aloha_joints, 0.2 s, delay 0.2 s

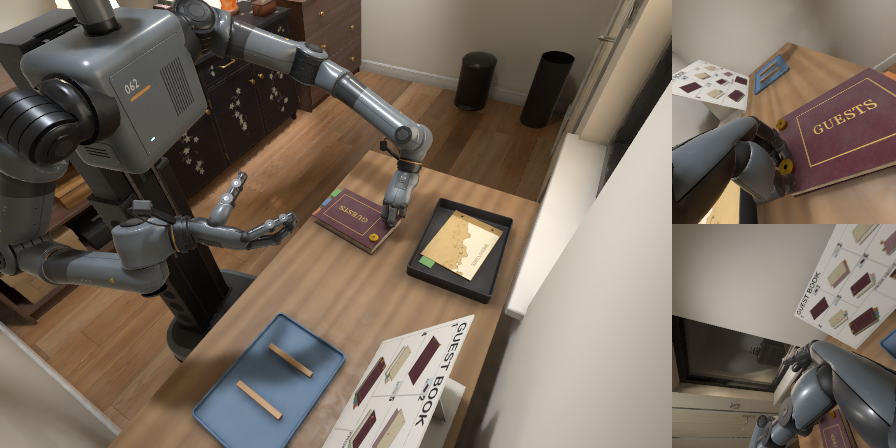R joints -33 23 8 134 -89 33 -127, 431 -172 363, 41 89 21, 87 -31 -38, 96, tips 17 -13 122, 29 106 123, 6 107 125, -18 107 121. L joints 55 37 -61 58 106 -66 -82, 613 150 48, 1 1 -100, 14 99 2, 20, tips 16 -31 122, 25 -68 124, 6 -68 125, -14 -42 56. Torso joints 742. Camera 717 -585 812, -24 64 -73, 95 30 -5
[0.957, 0.649, -1.065, 1.019, 1.857, -1.151, -1.428, 0.21, 0.016, -0.031, 0.122, 0.025, -0.068, 0.124, 0.006, -0.068, 0.125, -0.014, -0.042, 0.056, -0.574, 0.396, 0.133, 2.340, -1.555, 0.576, -2.219, 1.00, 0.017, -0.013, 0.122, 0.029, 0.106, 0.123, 0.006, 0.107, 0.125, -0.018, 0.107, 0.121, 0.742]

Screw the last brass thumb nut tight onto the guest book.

[0.868, 0.898, -1.222, 1.483, 1.494, -0.629, -0.419, 0.35, 0.017, -0.023, 0.123, 0.026, -0.073, 0.124, 0.006, -0.071, 0.125, -0.013, -0.041, 0.064, -0.573, 0.396, 0.134, 2.338, -1.554, 0.577, -2.219, 1.00, 0.017, -0.013, 0.122, 0.029, 0.106, 0.124, 0.006, 0.107, 0.125, -0.018, 0.107, 0.121, 0.742]
